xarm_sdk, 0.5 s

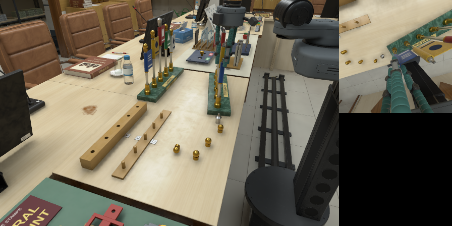R 414 157 231, 2 3 -100, 43 -90 -2, 32. Base. Camera 294 1075 535, 30 -80 -52, -94 -35 0
arm.set_servo_cartesian([413.6, 156.8, 231.2, -179.0, -1.6, 25.7])
arm.set_gripper_position(216)
base.move(0.0, 0.0, 0.0)

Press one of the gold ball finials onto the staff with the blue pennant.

arm.set_servo_cartesian([416.0, 236.3, 261.2, -179.3, -1.3, 20.2])
arm.set_gripper_position(263)
base.move(0.0, -0.1, 0.0)
